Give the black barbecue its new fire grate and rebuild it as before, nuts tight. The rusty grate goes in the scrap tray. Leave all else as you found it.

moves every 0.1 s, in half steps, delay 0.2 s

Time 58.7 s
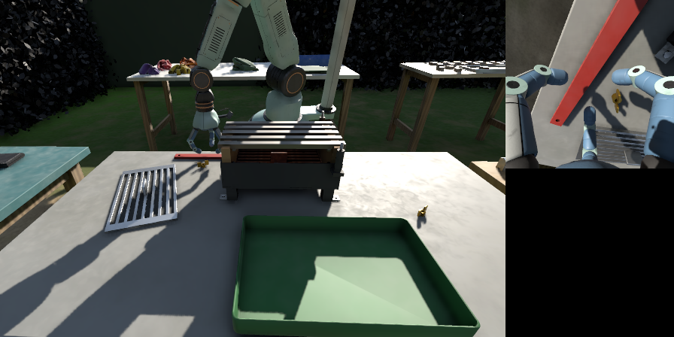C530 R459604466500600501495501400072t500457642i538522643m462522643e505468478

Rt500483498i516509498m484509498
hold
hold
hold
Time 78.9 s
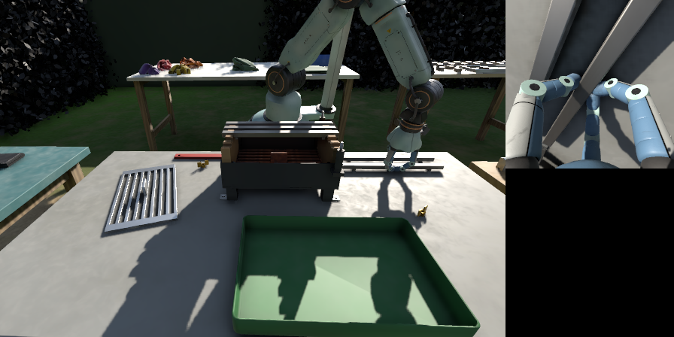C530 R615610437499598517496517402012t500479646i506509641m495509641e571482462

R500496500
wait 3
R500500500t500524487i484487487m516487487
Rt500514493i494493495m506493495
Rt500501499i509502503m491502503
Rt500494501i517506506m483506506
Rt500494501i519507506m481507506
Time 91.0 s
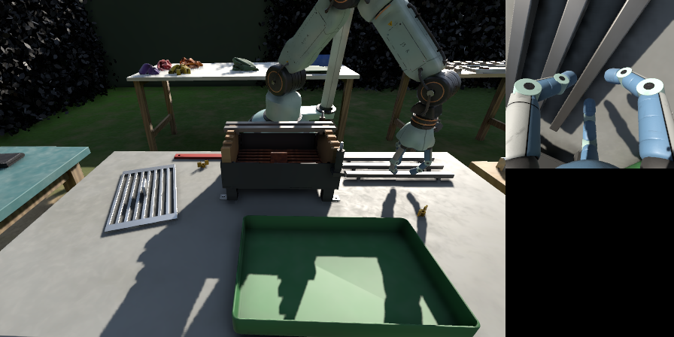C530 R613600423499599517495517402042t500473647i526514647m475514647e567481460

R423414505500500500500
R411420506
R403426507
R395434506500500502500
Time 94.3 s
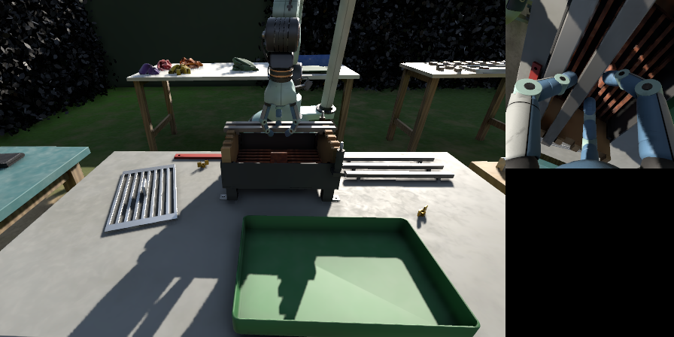C530 R519572430500599514495514401038t500473646i524514647m476514647e533459491

Rt500525486i471483479m529483479
Ri478486483m522485483
Rt500526486i482485486m518485486
R500492498
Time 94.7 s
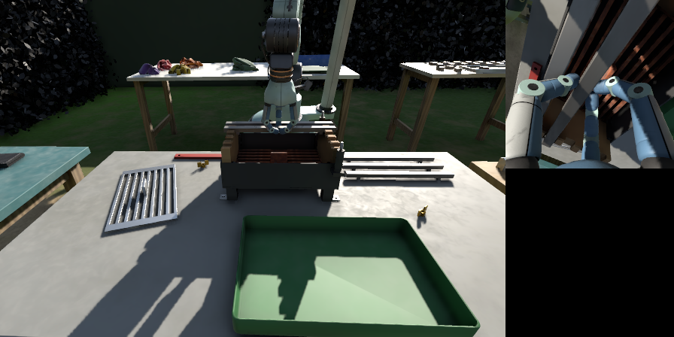C530 R519572430500599514495514401013t500478645i507508640m494508640e533459491

R500484498
R500474498
R500466498
R500470500
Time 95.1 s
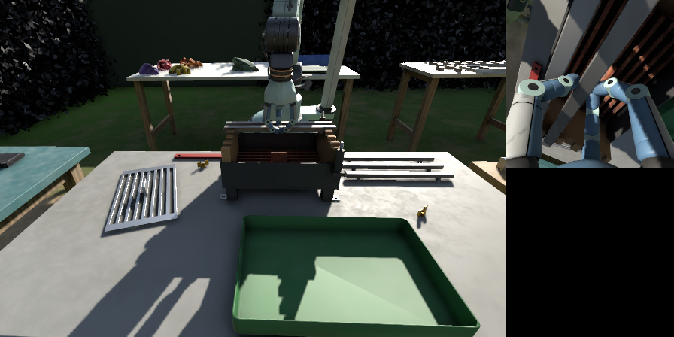C530 R519571430500599514495514401012t500478645i506508641m495508641e533459492

R500476500
R500484500
hold
hold
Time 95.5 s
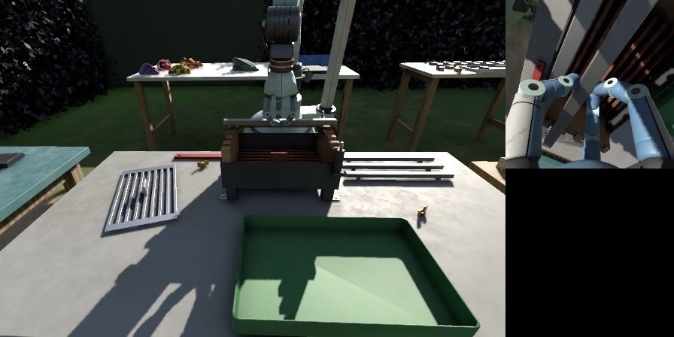C530 R519566430500599514495514401012t500479645i506508641m495508641e534458495

hold
R508494499
R520490496
R537484491
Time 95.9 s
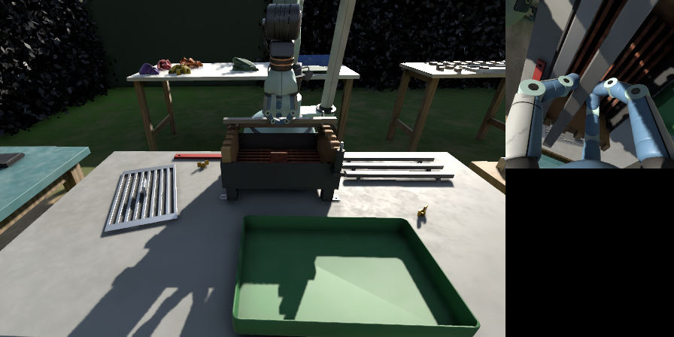C530 R519565430500599514495514401012t500479645i506508641m495508641e534458495

R553480489
R574474485502500500500
R592468481
R605466478
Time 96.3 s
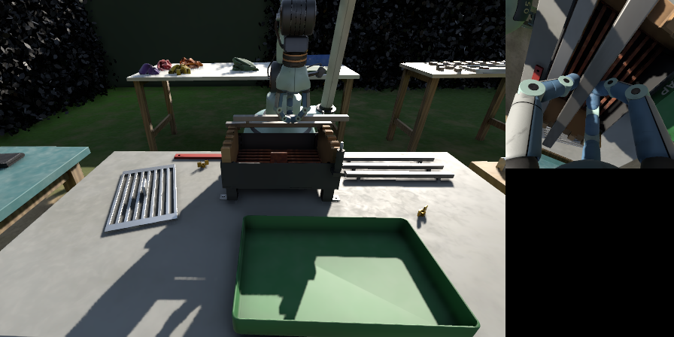C530 R528562428500599514495514401012t500479645i506508641m495508641e534458496

R611464478502500498500
R615464477
R617468475
R619476475
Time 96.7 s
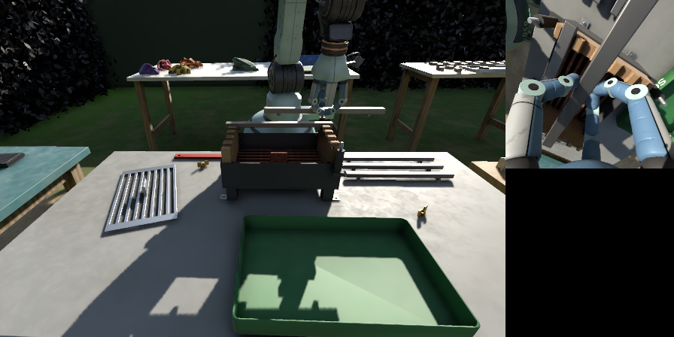C530 R548556423499599515495515401012t500479645i506508641m495508641e534459493

R619486475502502498500
R619498475
R617512477502500498500
R613530476
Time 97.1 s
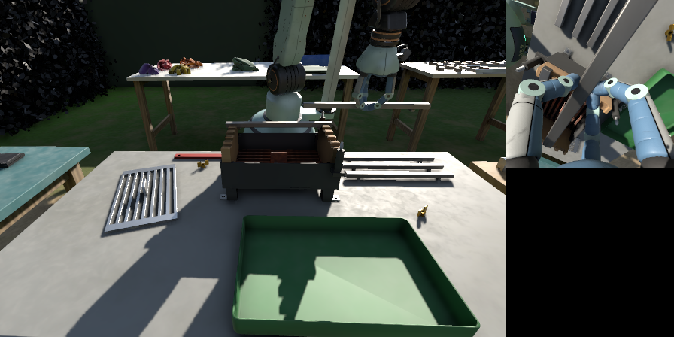C530 R577552417499599516494516401012t500479645i506508641m495508641e540462483

R607548478
R590564480
R576574483500502498500
R558582485
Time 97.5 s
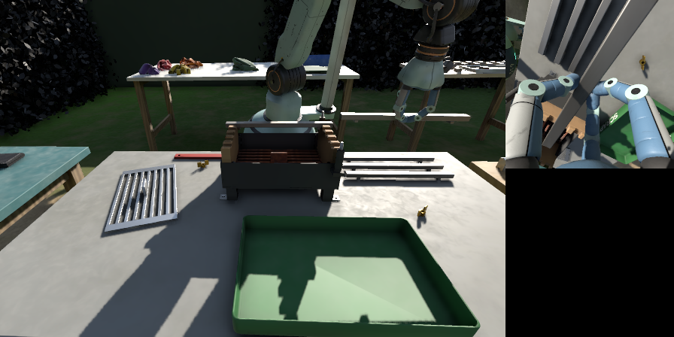C530 R599559413499599517495516402012t500479645i506508641m495508641e552469470

R539586490
R523588494
R510586497
R502584498
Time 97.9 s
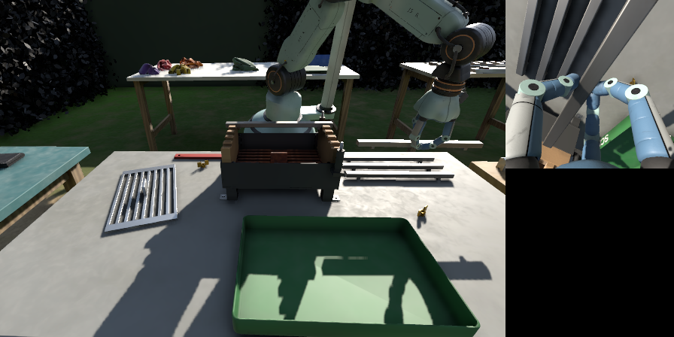C530 R613579410499599517494517402012t500479645i506508641m495508641e562478461

R498580498500500500500
R498574500
R500566500
R498548500
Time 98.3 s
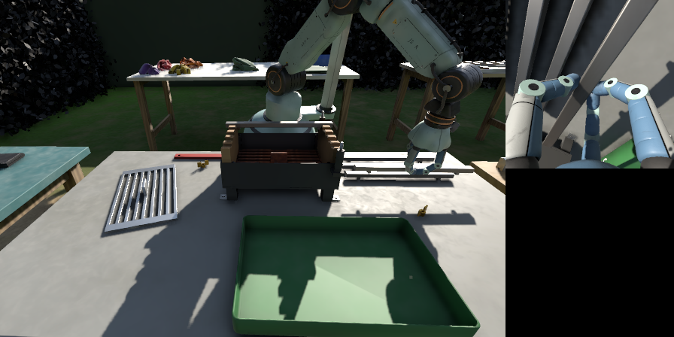C530 R614598410499599517494517402012t500479645i506508641m495508641e567486455

R498532500
R498520500
R500514500
R500504500
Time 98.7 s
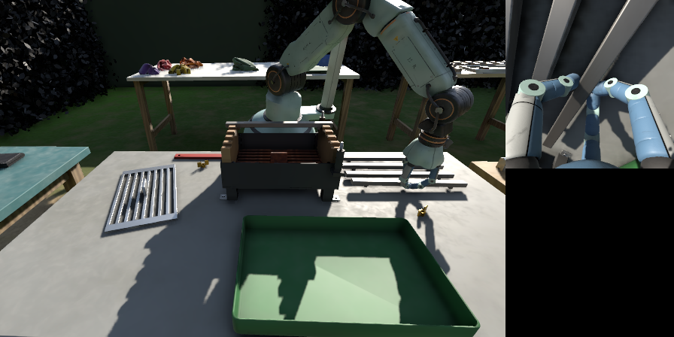C530 R614609409499599517494517402012t500479645i506508641m495508641e570491451

hold
hold
R500496500
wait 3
R500500500t500516493i489491492m511490492
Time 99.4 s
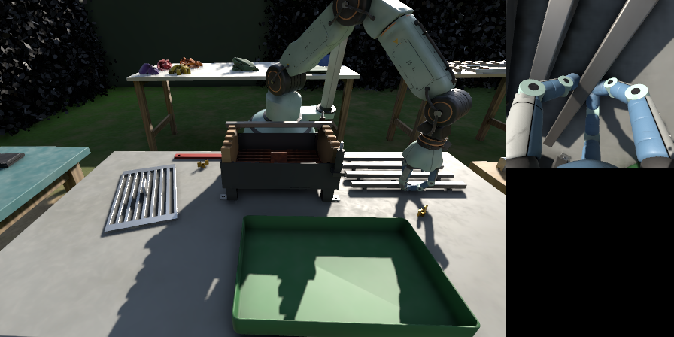C530 R614610410499599517494517402012t500478646i506508641m495508641e571492450

Rt500503499i498498499m502498499
Rt500498500i501501500m499501500
Rt500497499i504502500m496502500
R500502500t500497499i504502500m496502500
Ri502501500m498501500
Rm499501500
Rt500501501i506502503m493502503
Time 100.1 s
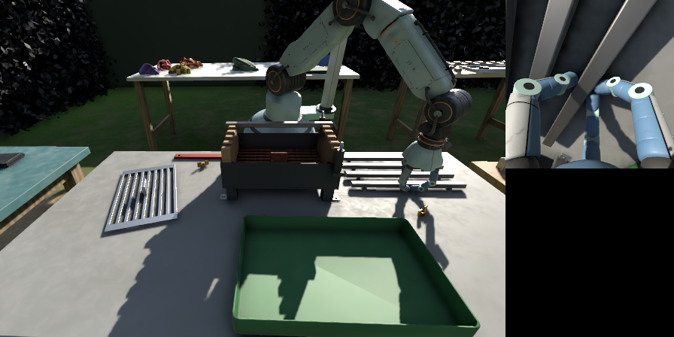C530 R614610409499599517494517402020t500474645i510510641m491510641e571492450

R500496500t500501501i510503504m489503504
R500490500t500500501i511503504m489502504
R500478502m492502503
R498456502i505501501
R492438503i503500501m497501501
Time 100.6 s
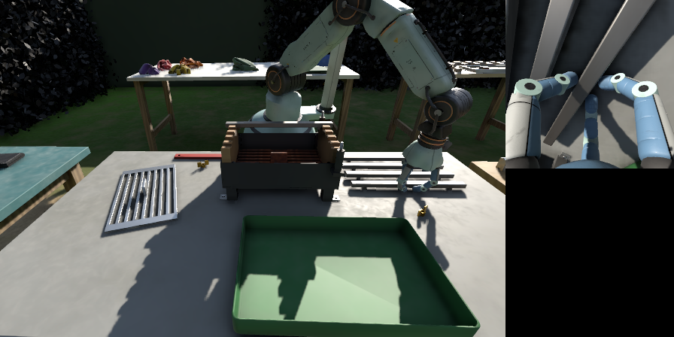C530 R614609409499599517494517402030t500474646i518512645m482512645e570492451

R475426508t500499500i502500501
R459422512m498500500
R444422517
R430426522
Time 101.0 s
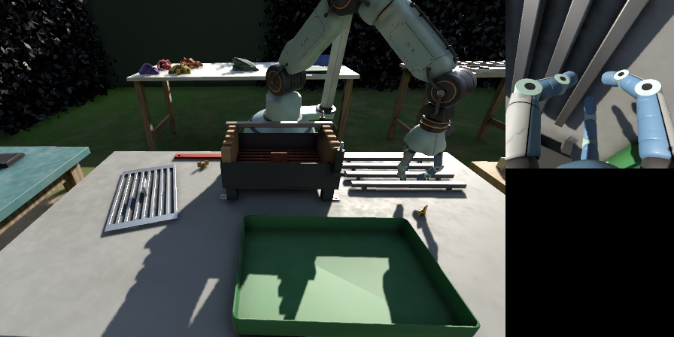C530 R611597410499599517494517402037t500474646i523513646m478514646e566484455

R419430525500500500500
R415434526
R409436528
R405440529500498502500
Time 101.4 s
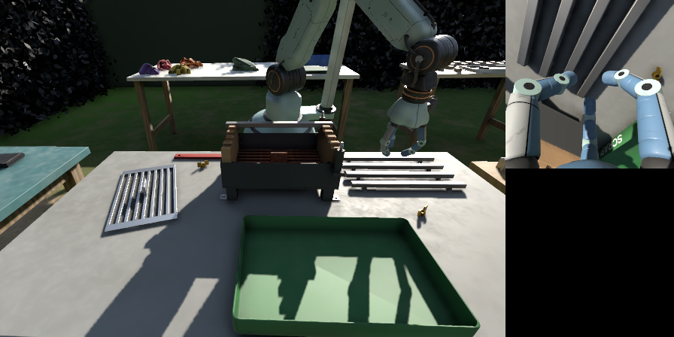C530 R596580415500599516494516401038t500473646i523513647m477514646e554472466

R401444531
R397448531500500502500
R395454530
R393460532500500502500
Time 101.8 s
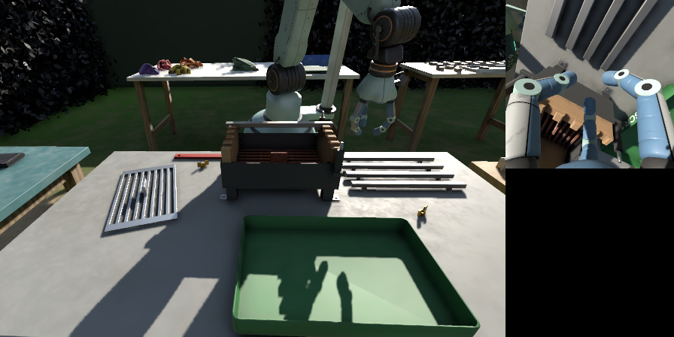C530 R579568421500599516495516401038t500473646i523513647m477514646e541463481

R391466532
R390472534
R388480534500498502500
R391492532
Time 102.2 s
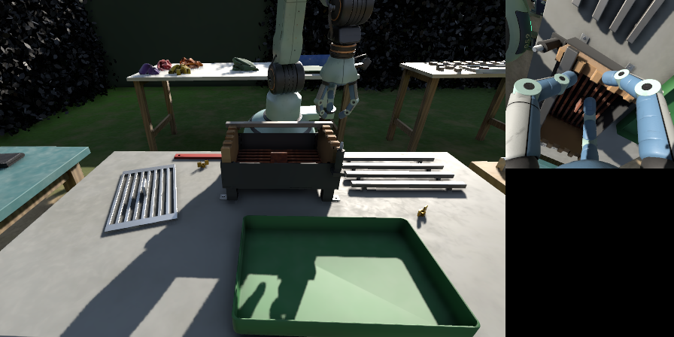C530 R555558428501599515494515401038t500473646i523513647m477514646e534458496

R397506531500500502500
R413520526
R436534518
R459540510
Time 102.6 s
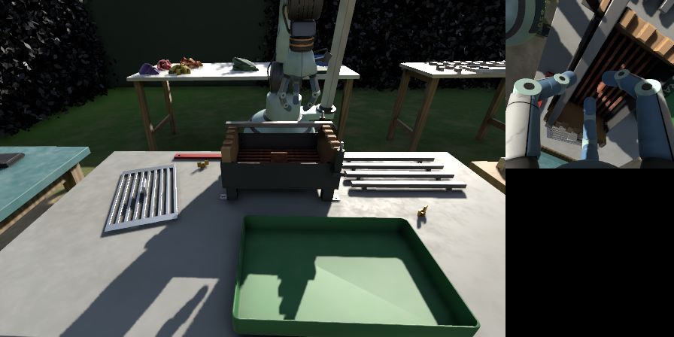C530 R529555436501599514495514401038t500473646i523513647m477514646e535457507

R480534504
R494522499
R500512500
hold
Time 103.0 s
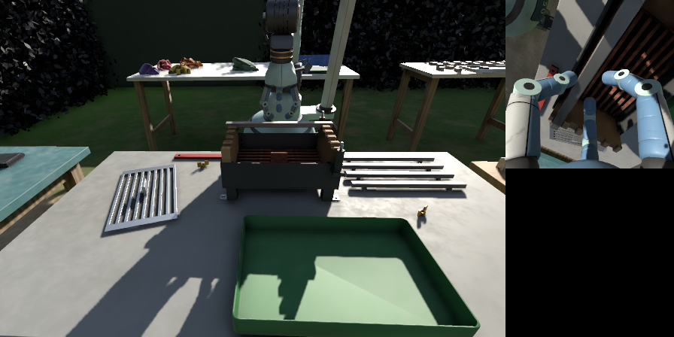C530 R519562439501599515495515401038t500473646i523513647m477514646e536457504

hold
R498508500498500500500
R498518500
R500526500
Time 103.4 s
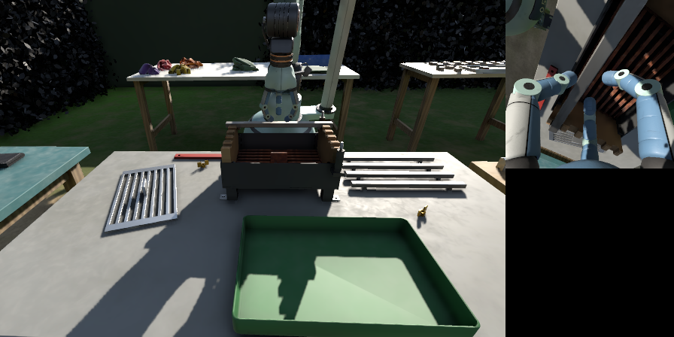C530 R519564439500599515495515401038t500473646i523513647m477514646e536457504

R500528498
R500524498
R500518500
hold
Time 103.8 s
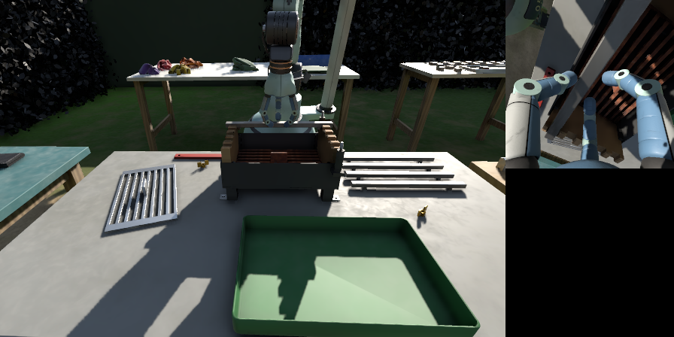C530 R519569439500599514495514401038t500473646i523513647m477514646e535457501

hold
hold
Rt500511500i491495500m509494500
Rt500506498i492495497m508495497
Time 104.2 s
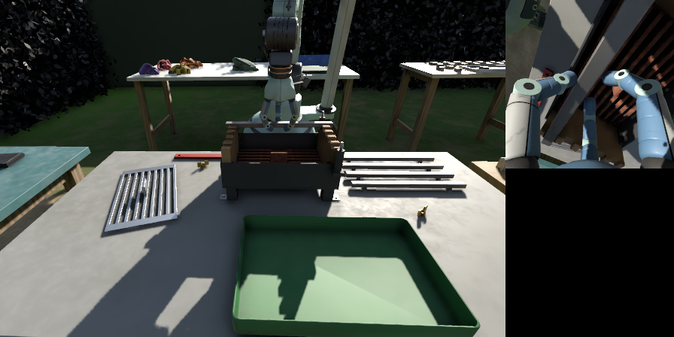C530 R519571439500599514495514401038t500473646i523513647m477514646e535458499

R500502500t500514494i481489490m519489491
Rt500521487i474485481m525486481
R500496498t500524486i475485481m524485481
R500490498t500526486i480485484m520485484
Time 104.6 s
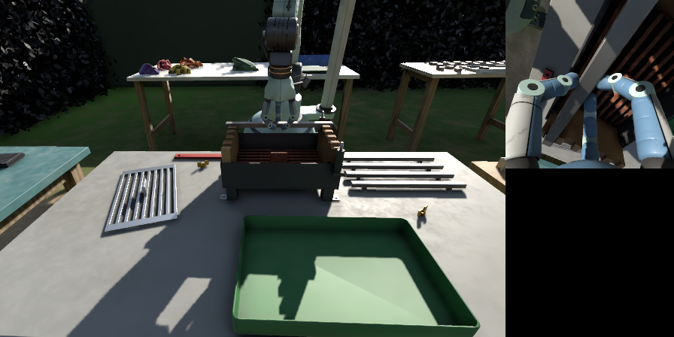C530 R519572439500599514495514401019t500477646i511508642m488509643e535458499

R500478498i483486487m517486487
R500468498
R498466498t500525487i483485486
R498474500
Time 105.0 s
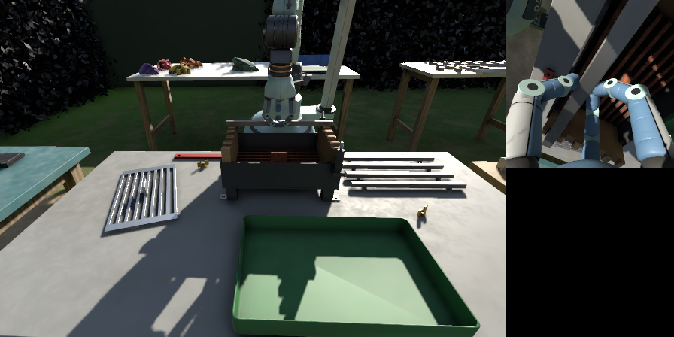C530 R519569439500599514495514401012t500479645i505508641m494509641e535457500

R500478498
hold
R500494500
hold
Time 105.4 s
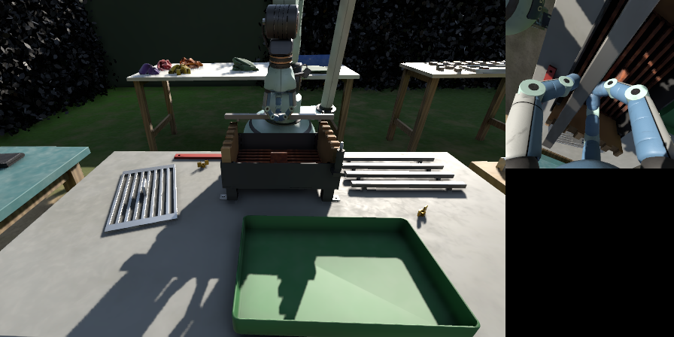C530 R519565439500599514495514401012t500479645i505509641m494509641e536457503

hold
R508492497
R519490492
R536486483502500500500
R553480475
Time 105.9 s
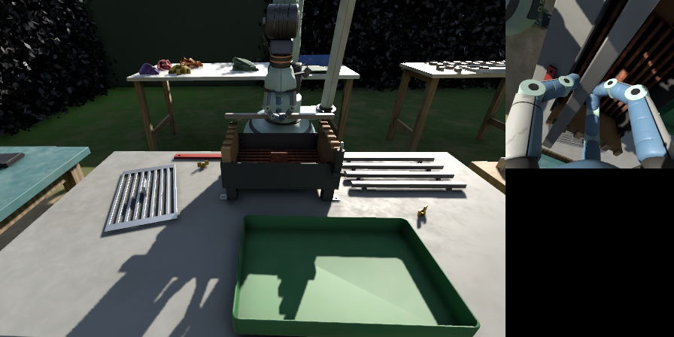C530 R520564439500599514495514401012t500479645i505509641m494509641e536457504

R573474467
R590470460
R603466453
R607464450502500498500
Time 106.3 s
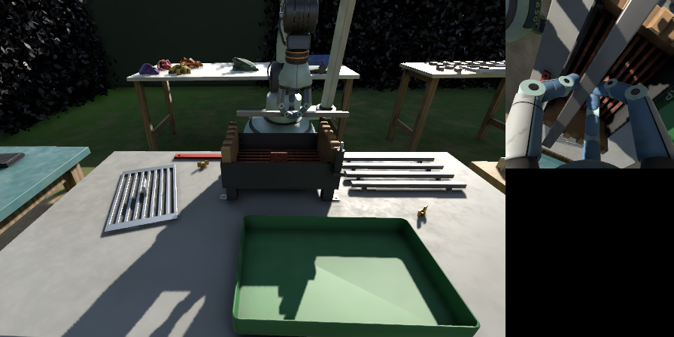C530 R528562435500599514495514401012t500479645i505509641m494509641e534457502

R611466450
R611470450
R613474448
R613484448502500498500
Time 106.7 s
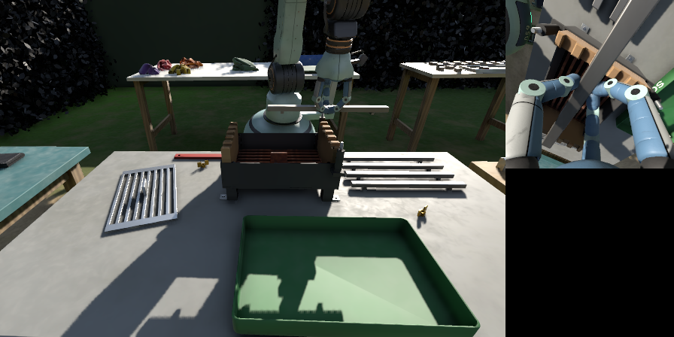C530 R554554423499599515495515401012t500479645i505509641m494509641e535459492

R613496448
R613508446
R607526450
R603542453500500498500
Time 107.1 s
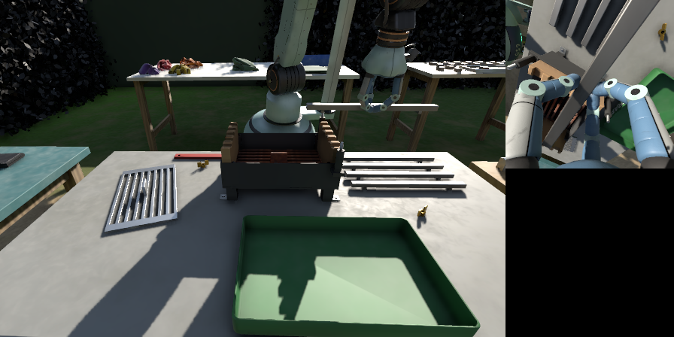C530 R579551411499599516495516401012t500479645i505509641m494509641e543465477

R594558457
R582572461
R561582470500500498500
R544586478
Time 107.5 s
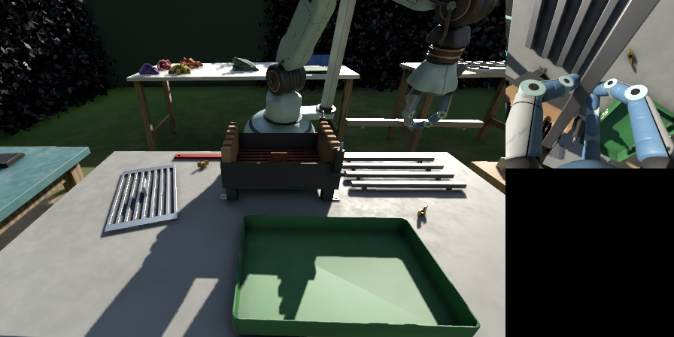C530 R602561401499599517495517402012t500479645i505509641m494509641e556476462

R528588484
R515588491
R504588496500500500500
R498582498
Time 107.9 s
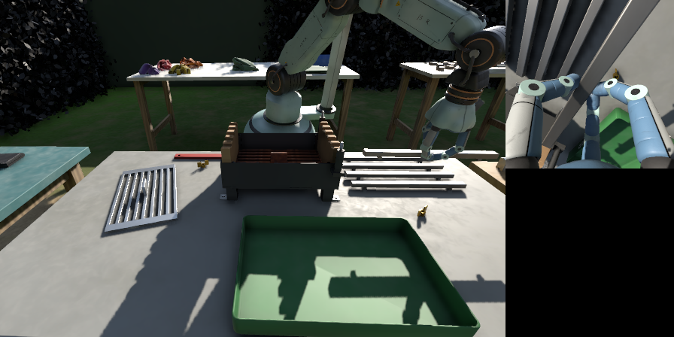C530 R613580396499599517495517402012t500479645i505509641m494509641e566487452

R496578500
R498568500
R498552500
R498536500
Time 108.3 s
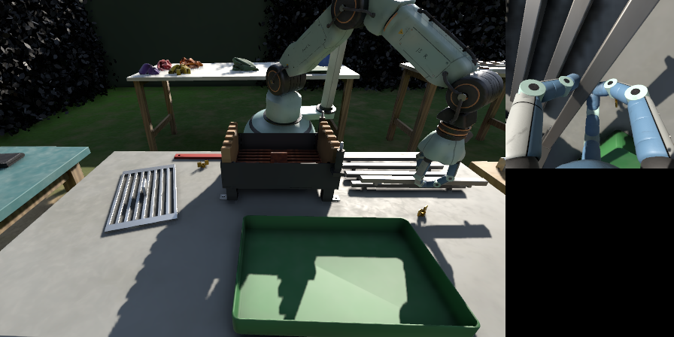C530 R613600396499598517495517402012t500479645i505509641m494509641e569495447

R498520500
R500514500
hold
hold
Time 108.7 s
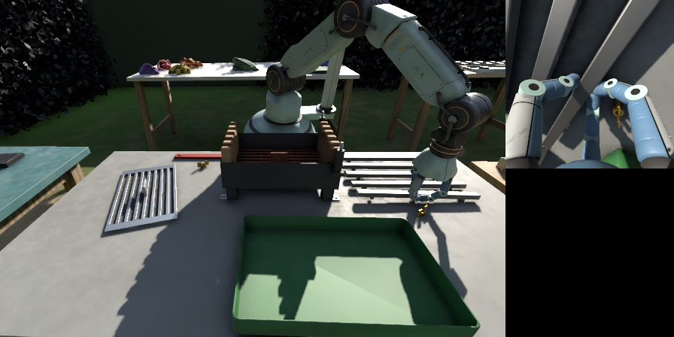C530 R613609396499599517495517402012t500479645i505509641m494509641e571499444

hold
R500502500t500522489i486488488m515488488
Rt500509496i499496498m501496498
Rt500494500i516506504m485505504
Rt500488502i522509506m478509506
Rt500487502i525510506m476510506
Rt500491501i516505503m484506503
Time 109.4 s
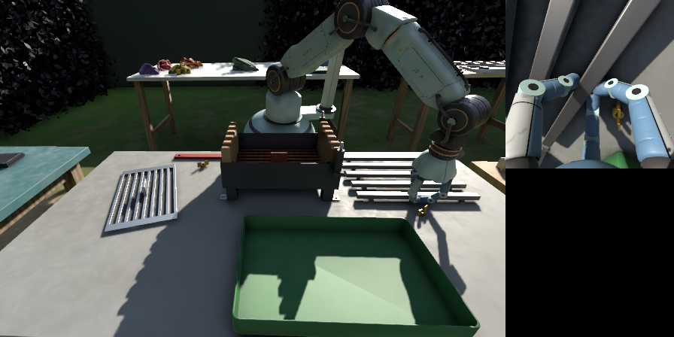C530 R613610396500599517495517402015t500477645i507510641m492510641e571500444

Rt500498500i512504502m488504502
Ri509503502m491503502
R500500502i508503502
R500492502
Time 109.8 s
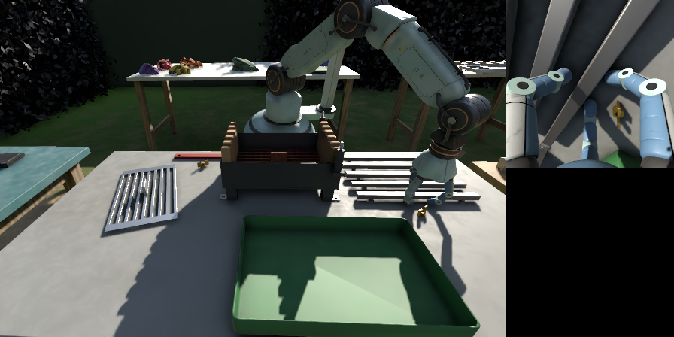C530 R613610395500599517495517402049t500466647i527516646m473516646e571500444

R498474500
R498448500i498500500m502499500
R487434507498490498500i495498499m505498499
R470428515496476496500
